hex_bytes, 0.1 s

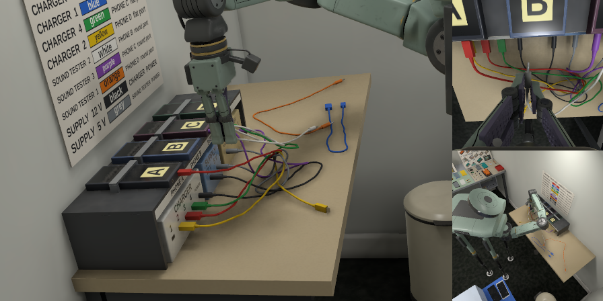R -71 405 1077, 0 100 0, 31 0 95, 7. Base. Camera 1360, -6 38 92, 99 17 0

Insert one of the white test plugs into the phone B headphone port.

83F7F184C7F97F67E5FFF800800800
